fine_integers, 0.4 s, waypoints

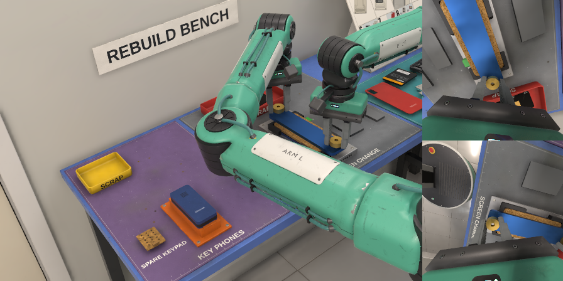R 487 15 56, 0 0 -100, 90 44 0, 27. L 683 15 57, 0 -1 -100, 51 86 -1, 29. Base. Camera -119 690 719, 70 -41 -58, -56 -82 -11
48698,1540,5592,16595,26642,20,2711,68281,1530,5724,-8283,-30276,140,2903,0,0,0

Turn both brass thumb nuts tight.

48710,1483,5599,26629,16654,68,97,68287,1459,5715,-20770,-23539,162,0,0,5,-2
